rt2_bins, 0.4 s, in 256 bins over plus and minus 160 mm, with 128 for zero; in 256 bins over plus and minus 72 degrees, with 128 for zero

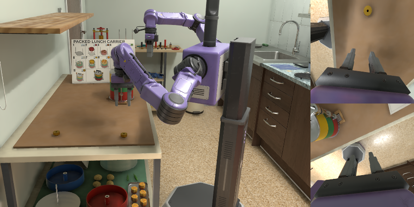R 437 -147 231, 0 1 -100, 29 -96 -1, 39. L 307 390 117, 1 -1 -100, 86 50 1, 42. Base. Camera -309 1432 536, 38 -86 -33, -91 -41 2

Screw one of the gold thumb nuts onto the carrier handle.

0 128 128 128 128 128 128 148 95 182 98 128 128 128 141 128 128 128
